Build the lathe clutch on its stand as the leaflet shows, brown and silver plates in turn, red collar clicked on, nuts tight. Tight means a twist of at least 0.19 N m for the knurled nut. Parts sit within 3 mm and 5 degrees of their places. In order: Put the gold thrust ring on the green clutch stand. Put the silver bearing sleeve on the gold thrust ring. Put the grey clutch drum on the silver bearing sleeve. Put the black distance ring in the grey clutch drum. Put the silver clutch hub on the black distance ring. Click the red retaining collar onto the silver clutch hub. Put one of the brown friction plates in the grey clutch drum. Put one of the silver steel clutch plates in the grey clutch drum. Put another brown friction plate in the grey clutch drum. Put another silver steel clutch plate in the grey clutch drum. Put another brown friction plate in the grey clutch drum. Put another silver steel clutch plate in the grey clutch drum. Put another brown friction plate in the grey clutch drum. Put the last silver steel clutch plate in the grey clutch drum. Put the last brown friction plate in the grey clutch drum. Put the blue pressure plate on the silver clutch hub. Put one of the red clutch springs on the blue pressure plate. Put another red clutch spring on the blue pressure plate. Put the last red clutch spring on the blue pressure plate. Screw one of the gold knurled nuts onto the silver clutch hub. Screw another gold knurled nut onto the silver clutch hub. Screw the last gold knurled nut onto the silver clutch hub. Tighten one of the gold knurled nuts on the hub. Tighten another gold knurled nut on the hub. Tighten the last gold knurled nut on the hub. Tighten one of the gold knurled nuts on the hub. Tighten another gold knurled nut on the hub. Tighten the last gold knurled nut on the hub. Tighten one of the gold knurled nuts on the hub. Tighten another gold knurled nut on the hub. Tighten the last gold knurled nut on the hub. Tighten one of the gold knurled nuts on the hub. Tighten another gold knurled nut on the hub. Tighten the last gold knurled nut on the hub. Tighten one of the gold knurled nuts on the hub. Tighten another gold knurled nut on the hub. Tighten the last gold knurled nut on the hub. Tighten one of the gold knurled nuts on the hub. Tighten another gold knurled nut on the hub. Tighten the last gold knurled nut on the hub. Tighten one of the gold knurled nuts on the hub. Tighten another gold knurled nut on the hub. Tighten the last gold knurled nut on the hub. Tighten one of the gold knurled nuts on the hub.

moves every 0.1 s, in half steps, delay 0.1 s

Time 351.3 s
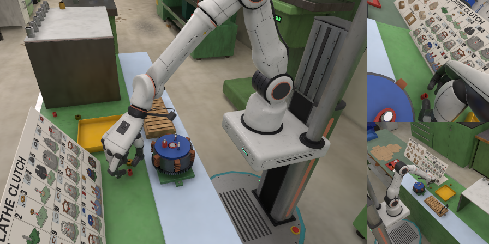C536 R458662399500600500439500421014t524542655i525592657m509562605r486557594l469555584e545527449

R501510502
hold
hold
R503498501
hold
Rt500506500i500495500
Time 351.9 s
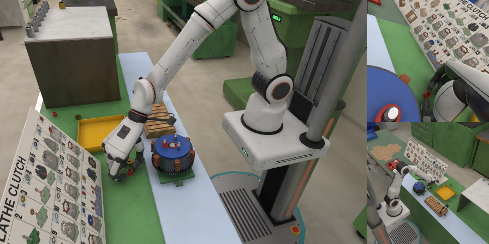C536 R457665399500600500438500421014t524542655i525592657m509562605r486557594l469555584e543528448

hold
Ri500495500
Ri501494500
Rt500501500
Rt500502500i501494500
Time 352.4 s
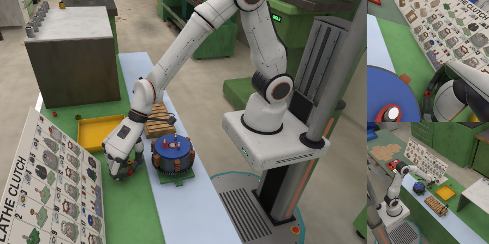C536 R457665399500600500438500421004t524548655i525585657m509562605r486557594l469555584e543528448

Rt500503500i500494500
Rt500500499i500499499
Rt500502498i500498498m500500499r500501499l501500499
Rt501504497i501496496m500500496r500500496l501501496
Rt501505498i501495497m500500495
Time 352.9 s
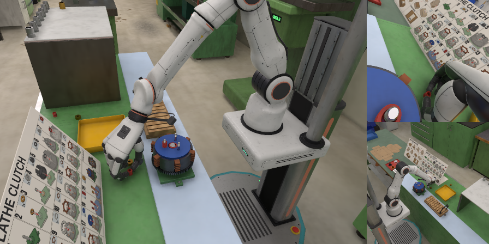C536 R457665399500600500438500421002t524549654i526582657m509562604r486557593l470555584e543528448

Rm500500495r500500496l501501496
Rt501505498i501495498m500500495r500500496l501501497
Rt500505498m500500496r500500496l501501497
Rm500500496r499501496l500501497
Rm500500496r499501496l500501497
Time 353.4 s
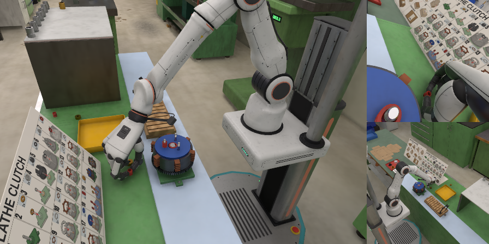C536 R457665399500600500438500421001t525549654i526581656m509562596r487557586l470557577e543528448

Rm500500496r500501496l500501497
Rm500500496r500501496l500501497
R501494502
R501486502m500502498r499502498l500501498
R503478501
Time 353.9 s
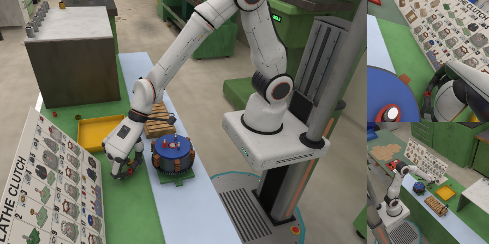C536 R457665399500600500438500421001t524549654i526581656m509562591r486558581l469559573e543528448

R503464501500498500500
R503446503499494498500m500501499r500502499
R510426505499490498500
R522408507501484497500
R541400507502482495500
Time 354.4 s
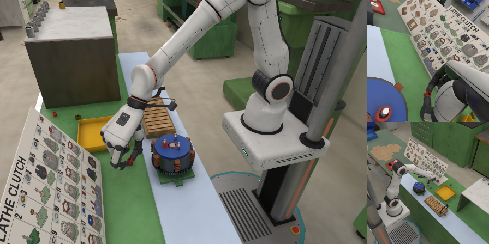C536 R459650400500600500443500418002t524549654i526581656m509564589r486561579l469560572e551524450

R561404506502482495500
R583414507501482497500
R603428509501484497500
R611448510501488497500
R609470509501490497500
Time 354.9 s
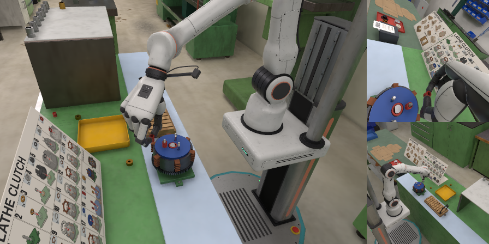C536 R481628402500600501457501410002t524549654i526581656m509564589r486561579l469560572e575517457

R592490508499492498500
R567506509
R540516505
R515518501501498497500
R504514501
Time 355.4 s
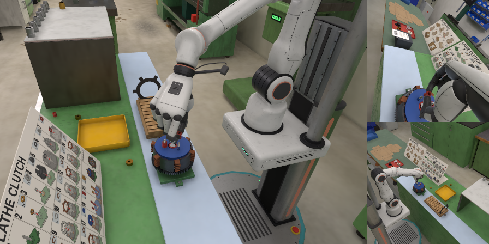C536 R499628404499600501460501408002t524549654i526581656m509564589r486561579l469560572e596518463

hold
R501500502499500498500
hold
hold
R501506502495500498500
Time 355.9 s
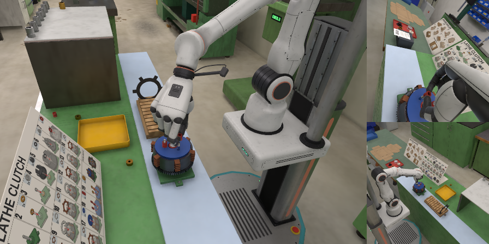C536 R499629404500600501461501408002t524549654i526581656m509564589r486561579l469560572e594517462

R499512503492500496500
R496512501
R498510501497502499500
R502506499
hold
